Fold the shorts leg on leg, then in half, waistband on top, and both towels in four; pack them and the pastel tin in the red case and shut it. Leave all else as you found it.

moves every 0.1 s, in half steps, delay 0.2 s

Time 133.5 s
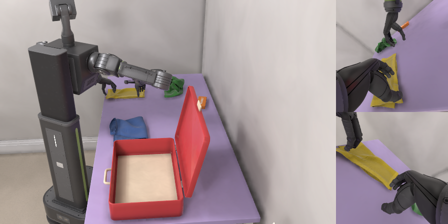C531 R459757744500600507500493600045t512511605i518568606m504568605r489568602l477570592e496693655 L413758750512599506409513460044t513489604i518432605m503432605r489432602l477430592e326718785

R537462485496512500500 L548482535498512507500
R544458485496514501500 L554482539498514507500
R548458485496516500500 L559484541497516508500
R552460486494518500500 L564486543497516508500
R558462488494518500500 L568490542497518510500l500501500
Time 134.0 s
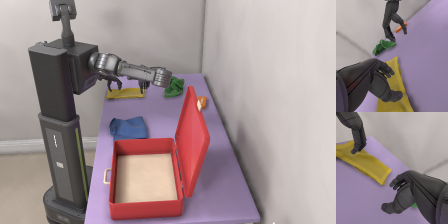C531 R467750741500600505509495599045t512511605i518568606m504568605r489568602l477570592e496686650 L422756757508600503406508468044t513489604i518432605m503432605r489432602l477430592e333711788

R560468489494518500500 L571492543497518510500
R564470492496518500500 L573494542497518510500
R566476493497518499500 L573498542497516508500e564466498
R567478495498516501500 L572502540498512507500t500499500r500501500
R568482497500516500500 L569508537498510507500m500501500
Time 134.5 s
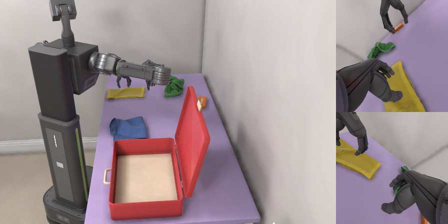C531 R479743739500600501522499598045t512511605i518568606m504568605r489568602l477570592e494681645 L436754765500600500402500480044t513489604i518432605m503432605r489432602l477431592e345704789

R566484498500514500500 L567514534500510506500m500500501
R563486497500514500500 L562520531500508506500i500501500m500501500
R559488498500512500500 L557524529500508504500
R553490498500512500500 L551524525500506504500
R548494501501510497500 L545524521500506504500t500499500l500501500
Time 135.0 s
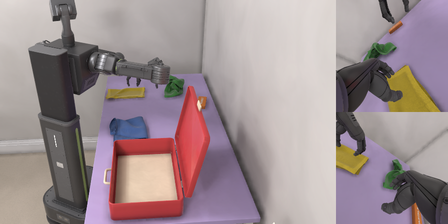C531 R493740739499600500532500595045t512511605i518568606m504568605r489568602l477570592e494679643 L450757773494600499401494488043t513488604i518433605m503433605r489432602l477431592e358701786

R540496499501510497500 L538522515501506504500
R532496500 L530518512
R519498499500504500500 L518512508
hold
hold
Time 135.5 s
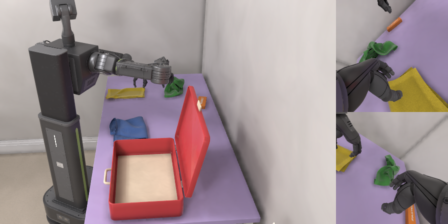C531 R502739739500600500538500593045t512511605i518568606m504568605r489568602l477570592e494679643 L459762776491600499401491492042t513488604i518433605m503433605r489433602l477432592e366703781

hold
L497498499500500500500
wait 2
L499504498
L499510498
L501520497
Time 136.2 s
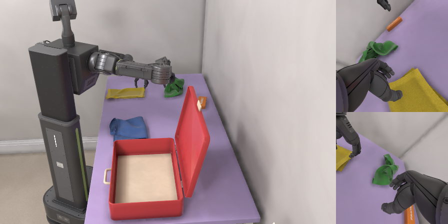C531 R503739739500600500538500592045t512511605i518568606m504568605r489568602l477570592e494679643 L460762777491600499401491492042t513488604i518433605m503433605r489433602l477432592e367703780

L502526499
L504532499
L504532499
L503528497
L501522497
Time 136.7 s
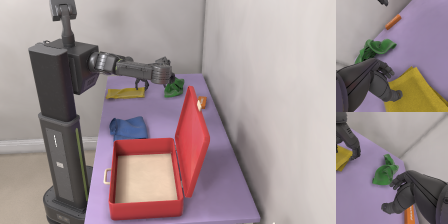C531 R503739739500600500538500592045t512511605i518568606m504568605r489568602l477570592e494679643 L461768777491600499401491492042t513488604i518433605m503433605r489433602l477432592e368706778

L499514498
hold
hold
hold
hold
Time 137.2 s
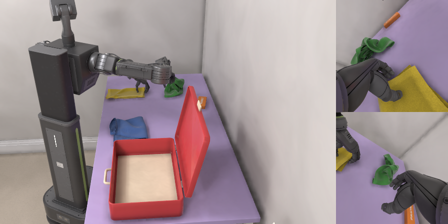C531 R503739739500600500538500592045t512511605i518568606m504568605r489568602l477570592e494679643 L461771777491600499401491492042t513488604i518433605m503433605r489433602l477432592e369707777

L497500499
L497502499
L497504499
L497506499
L497506499
L497506499
L497506499t499500500
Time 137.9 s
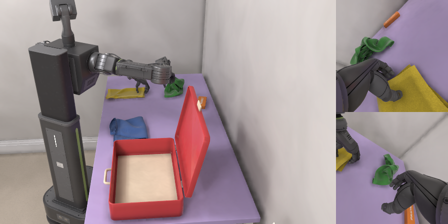C531 R503739739500600500538500592045t512511605i518568606m504568605r489568602l477570592e494679643 L462772777491600499401491492042t513488604i518433605m503433605r489433602l477432592e369708776

L497506499
R498498501
hold
hold
hold
hold
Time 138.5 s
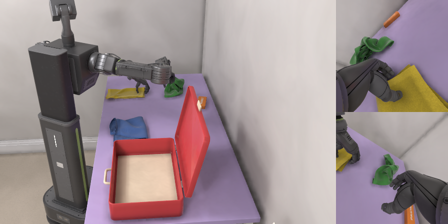C531 R503739739500600500538500592045t512511605i518568606m504568605r489568602l477570592e494679644 L462772776492600499401492492042t513488604i518434605m503433605r489433602l477432592e370708776

L496504500500502496500i500499501
L494504500500502494500t499499501
L493506498500500494500
L496506500500500496500t499497500i500502500m500502500r500503500l500501500
L494506500t500496499i500503499m500501500r500507500l500506500
L491506499t501489498i500507499m500502500
L489504500t500498500i500502500r500502500l500500499
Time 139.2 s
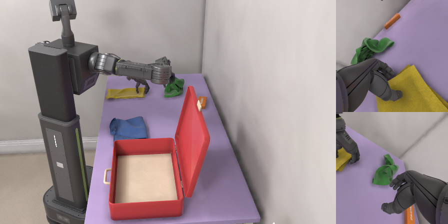C531 R503739739500600500538500592045t512511605i518568606m504568605r489568602l477570592e494679644 L462772776495600499400495493040t513488605i517435606m503434605r489434602l477432592e368709777

L488504498t500501500i500504500m500504500r500503500l500503500
L489504500m500504500
L488506498i500505500m500504500r500505500l500505500
L487504499m500504500l500504500
L487504499i500504500m500504500r500505500l500505500
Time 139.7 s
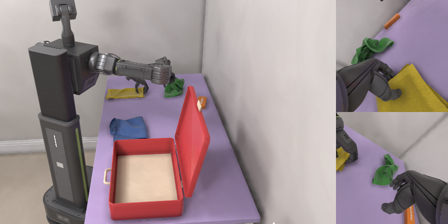C531 R503739739500600500538500592045t512511605i518568606m504568605r489568602l477570592e494679644 L460772776495600500400495493031t513484604i517441605m504439605r489441602l477439592e366709778

R497498499 L487506499i500504500m500504500
L487506499i500505500m500504500r500505500l500505500
L487506499i500504500m500504500
L487506499i500505500m500504500r500505500l500505500
L488504498i500504500m500504500
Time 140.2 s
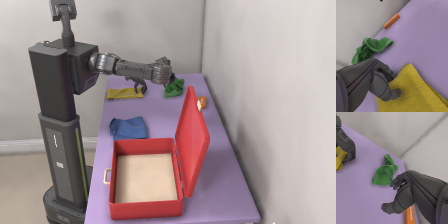C531 R503739739500600500538500592045t512511605i518568606m504568605r489568602l477570592e494679644 L459772776495600500400495493025t513483603i517447605m504445605r489447603l477446592e365709779

L489504500i500506500m500504500r500505500l500505500
Li500506500m500504500r500506500l500506500
L494506500i500506500m500505500r500506500l500506500
Li500507499m500505500r500506499l501506500
Li500507498m500505500r500506499l501506500
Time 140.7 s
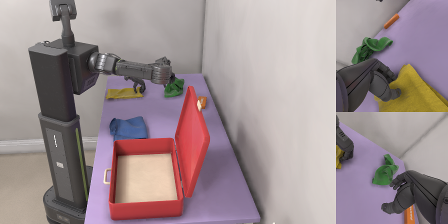C531 R503739739500600500538500592045t512511605i518568606m504568605r489568602l477570592e494679644 L458772776495600500400495493018t513483604i517454606m504451605r489455603l476453592e364709779

Li500506498m500505500
Lm500505500
Lm500505500
Lt500495500i500499500m500501499
Lt501485498i499505498m500502498
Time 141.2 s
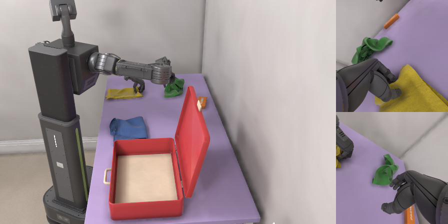C531 R503739739500600500538500592045t512511605i518568606m504568605r489568602l477570592e494679644 L458772776495600500400495493012t513484604i518461605m503458606r489461602l477460592e364709779

Lt502477495i499510496m500505497
Lt502474493i499512494m501506497
Lt502475492i499513493m501507497
Li501513494
hold
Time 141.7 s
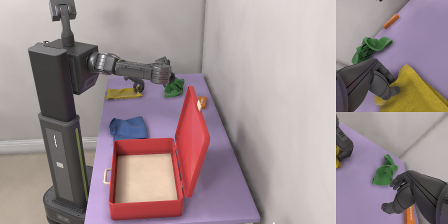C531 R503739739500600500538500592045t512511605i518568606m504568605r489568602l477570592e494679644 L457772776495600500400495493004t513478604i515461604m504461604r489462602l477460592e364709779

L497504499m500507497
Lt502475492
Lm500507497
hold
Lt502474491
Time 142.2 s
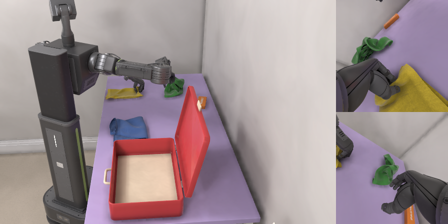C531 R503739739500600500538500592045t512511605i518568606m504568605r489568602l477570592e494679644 L457772776495600500400495493003t513477604i517461604m503462605r489462602l477460592e364709779

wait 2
L496500500499500496500i499514493
L493490498500500494500
L489482500501500491500
L487472499502500488500
L480464499501498487500
L478462498500498485500
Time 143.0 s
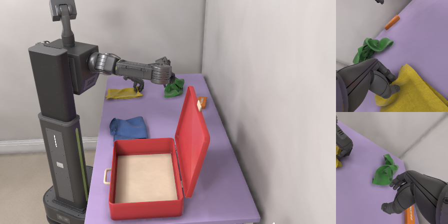C531 R503739739500600500538500592045t512511605i518568606m504568605r489568602l477570592e494679644 L457771776498600500400498493002t513476604i517460605m502462605r489462602l477460592e361709781

L476462499500500483500
L473464498501500480500
L471466497501500480500
L469466497501500480500
L469470497501500480500
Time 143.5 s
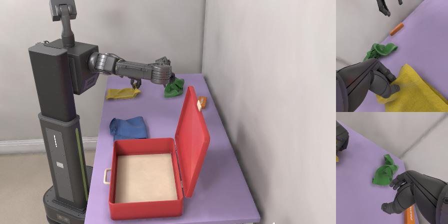C531 R503739739500600500538500592045t512511605i518568606m504568605r489568602l477570592e494679643 L453763776509600501401509492002t513475604i517460605m502462605r489462602l477460592e351710785

L469474497501500480500
L469480497502500482500
L471482497500500485500m502507496
L473488498501500487500
L478492498500500489500
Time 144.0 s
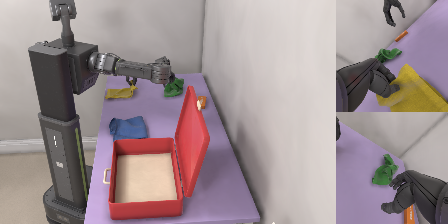C531 R503739739500600500538500592045t512511605i518568606m504568605r489568602l477570592e494679643 L447758776522597502403522492002t513475604i517459605m502461606r489462602l477460592e340712787

hold
hold
hold
L497498499
hold
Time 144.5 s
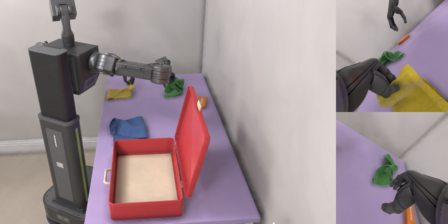C531 R503739739500600500538500592045t512511605i518568606m504568605r489568602l477570592e494679643 L445757776528596502404528492002t513475604i518459605m503461606r489462602l477460592e336714786

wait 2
L491496499500500496500
L484494498501500491500
L476492499501500487500
L470490499502500482500
L464490497502502478500
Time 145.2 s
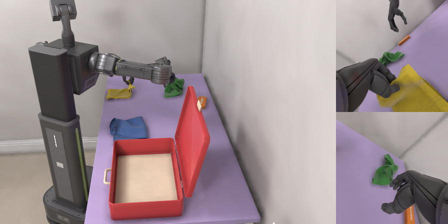C531 R503739739500600500538500592045t512511605i518568606m504568605r489568602l477570592e494679643 L443756776531595502405531492002t513475604i518459605m503461606r489462602l477460592e333715786

L460490497503502475500
L454494497502500473500
L450496498502500471500
L445500498503500469500
L444504499502500467500
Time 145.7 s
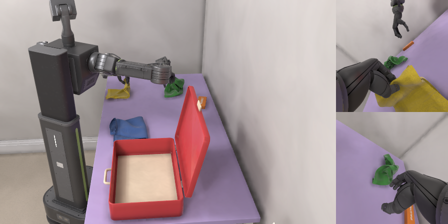C531 R503739739500600500538500592045t512511605i518568606m504568605r489568602l477570592e494679643 L436754775547588504412547493002t513474604i518459605m503461606r489462602l477460592e321721782

L443510497502500467500
L441516498502500467500
L443522497502500467500
L444526499502500467500
L447528497503500469500
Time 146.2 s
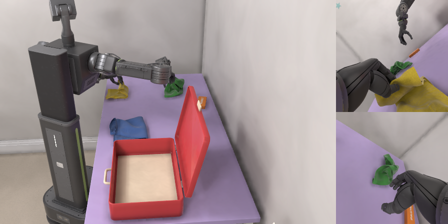C531 R503739739500600500538500592045t512511605i518568606m504568605r489568602l477570592e494679644 L425756775565576505425565494001t514474604i518458605m503461606r489462602l477460592e305729772

L452532498503500471500
L458532497503500475500
L464532497502500478500
L471528498501500480500
L476524499500500485500
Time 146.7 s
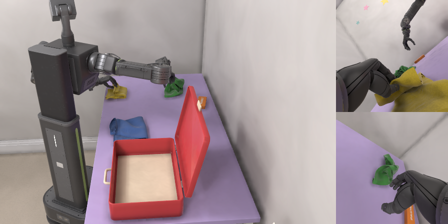C531 R503739739500600500538500592045t512511605i518568606m504568605r489568602l477570592e494679644 L417762775578562506438579496001t514473604i518458605m503460606r489462602l477460592e297736759

L483516500500500489500
hold
hold
hold
hold
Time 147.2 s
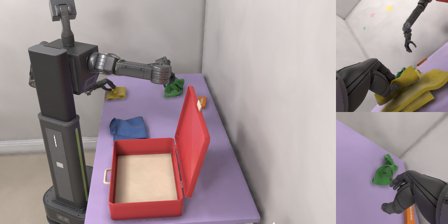C531 R503739739500600500538500592045t512511605i518568606m504568605r489568602l477570592e494679644 L414765775583556506444583496001t514473604i518458605m503460606r489462602l477460592e296738755

Li498516492
Lt501483495i499510496m501503497r500497501l499497500
Lt500493499i500498500m501493500r500493500l498490501
Lt499500501i500490501m501491499r499486501l500487500
L499500498t499502501i499493499m501489499r500490500
Lt499501500i499491498m500492499r501492500
Li500493498m500496500l500497499
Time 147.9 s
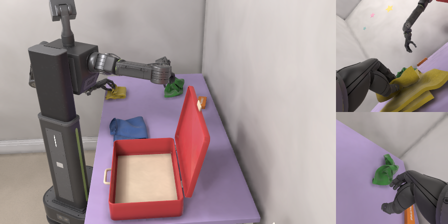C531 R503739739500600500538500592045t512511605i518568606m504568605r489568602l477570592e494679644 L414765775583556506444583496009t513474605i518452607m504451605r489450603l477449592e296738755

Li500496500
Lt500501500l500498500
L497498499501500502500
L497496499500500506500m500499500r500499500l500498500
L496494500501500508500t500501500i500499500
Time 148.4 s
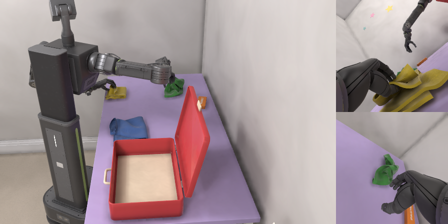C531 R503739739500600500538500592045t512511605i518568606m504568605r489568602l477570592e494679644 L414765775583556506444583496015t512475604i517446605m504447605r490447602l477445592e296738755

L496494500500498511500t500502500i500498500m500498500r500498500l500498500
L495494498499498513500m500498500
L495496498499500513500t500502500i500498500m500498500r500498500l500498500
L495494498500500515500t500502500i500498500m500498500r500498500l500498500
L496494500500500517500t500502500m500498500r500498500l500498500
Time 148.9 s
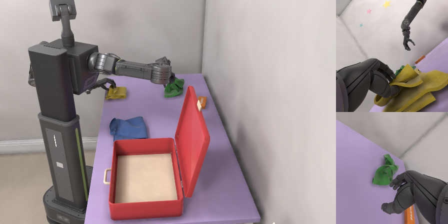C531 R503739739500600500538500592045t512511605i518568606m504568605r489568602l477570592e494679644 L413764775578562506438578495019t512477605i517444605m503445605r490444602l477443592e295736758

L493494498499500520500t500503500i500498500m500497500r500497500l500497500
L493496498497500520500l500498500
L491496499498500527500i500498500m500498500r500498500l500498500
L491496499497500531500t500502500i500498500m500498500r500498500l500498500
L489498500497500536500
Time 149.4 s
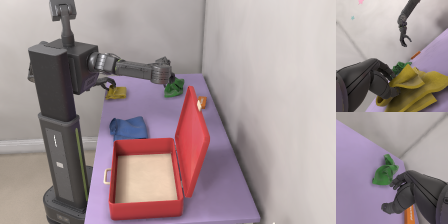C531 R503739739500600500538500592045t512511605i518568606m504568605r489568602l477570592e494679644 L412764775569572506428569495026t512480605i517442605m503441605r490441602l477439592e294731763

L488500498498500539500i500498500
L487500499497500540500t501501500m500499500r500499500l500499500
L484502498497500542500t501502500m500499500r500499500l500498500e523432564
L482502498497500542500i500499500m500499500l500499500
L478500498497500540500m500499500r500499500l500499500
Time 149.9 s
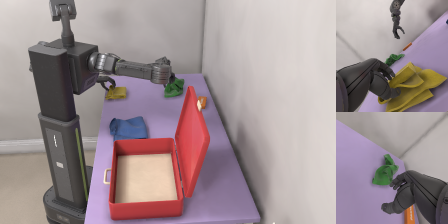C531 R503739739500600500538500592045t512511605i518568606m504568605r489568602l477570592e494679644 L410764775548588504412548493030t513482604i517439605m503439605r490439602l477437592e296720775

L470500499497500536500t500501500
L462500498497500531500i500499500m500499500r500499500l500499500
L456500498498500527500
L454498497499500524500t500501500i500499500m500499500r500499500
L456498498497500520500
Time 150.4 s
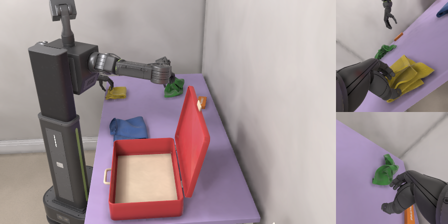C531 R503739739500600500538500592045t512511605i518568606m504568605r489568602l477570592e494679644 L403765774525597502404525492033t513483604i517438606m503438605r490437602l477436592e298709782

L460496497498500518500t500502500i500499500m500499500r500498500l500498500
L466490496499498513500i500499500m500499500r500499500
L473480498500496511500t500502500i500498500m500498500r500498500
L478470498499496509500r500499500
L481460497498496507500r500499500l500499500
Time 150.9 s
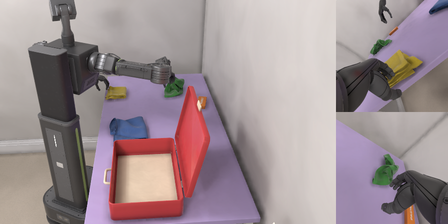C531 R503739739500600500538500592045t512511605i518568606m504568605r489568602l477570592e494679644 L395764774513599502401513491036t513485604i518436606m503436606r490436602l477434592e295704783

L484456498500496504500t500501500
L487456499500496504500i500499500m500499500r500499500l500499500
L488460498499496503500
L491466499499496503500
L495476498
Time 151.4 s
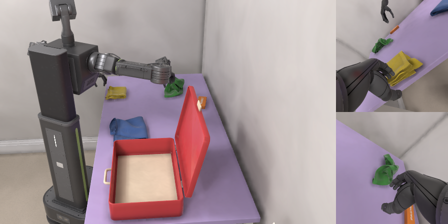C531 R503739739500600500538500592045t512511605i518568606m504568605r489568602l477570592e494679644 L392756774509600502401510488039t513486604i518435606m503435606r490434602l476433592e292699784

hold
hold
L497498499
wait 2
B500501498
B501503490
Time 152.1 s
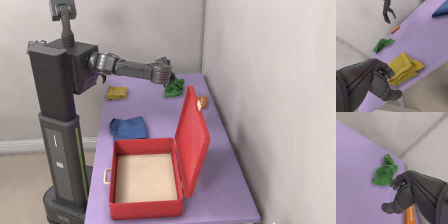C531 R503739739500600500538500592045t512511605i518568606m504568605r489568602l477570592e494679644 L392753774509600501401509487039t513486604i518435606m503434606r490434602l476433592e292698784

B502507480
B502511469
B503514459
B504517449
B505520441
